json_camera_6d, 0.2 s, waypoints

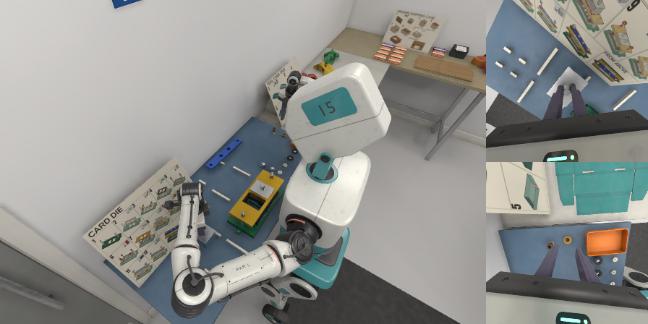R 247 -239 1406, -2 66 75, 70 55 -46, 44. L -165 266 970, -1 66 75, -24 -73 64, 20. Base. Camera 1896, 2 -66 -75
{"right": {"position": [0.247, -0.239, 1.406], "rotation": [0.714, -0.518, 0.470, 0.699, 0.545, -0.462], "gripper": 0.044}, "left": {"position": [-0.165, 0.266, 0.970], "rotation": [-0.970, 0.175, -0.169, -0.243, -0.729, 0.640], "gripper": 0.020}, "base": [0.000, 0.000, 0.000]}

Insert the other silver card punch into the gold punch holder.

{"right": {"position": [0.248, -0.239, 1.406], "rotation": [0.714, -0.517, 0.471, 0.699, 0.546, -0.461], "gripper": 0.044}, "left": {"position": [-0.139, 0.221, 0.947], "rotation": [-0.970, 0.172, -0.172, -0.242, -0.732, 0.637], "gripper": 0.000}, "base": [0.000, 0.000, 0.000]}
